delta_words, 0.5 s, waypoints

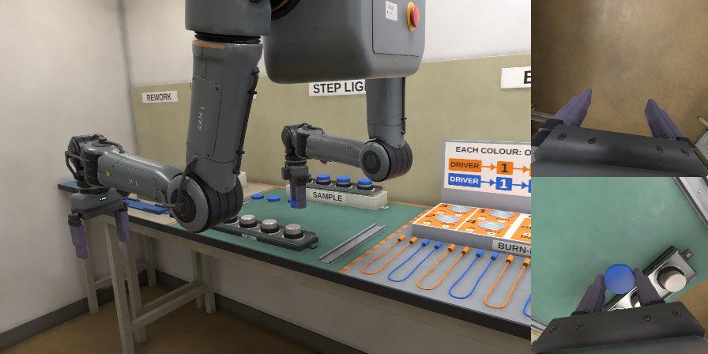R 81 361 1267, 0 100 0, 21 0 -98, 51. L -379 318 871, 0 100 0, -58 0 -81, 94. Base. Camera 450, -1 21 98, 100 6 0

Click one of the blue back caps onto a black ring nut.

R left 23 down 6 near 112 tipaway 0 close 12 L near 1 tipaway 0 B500500500
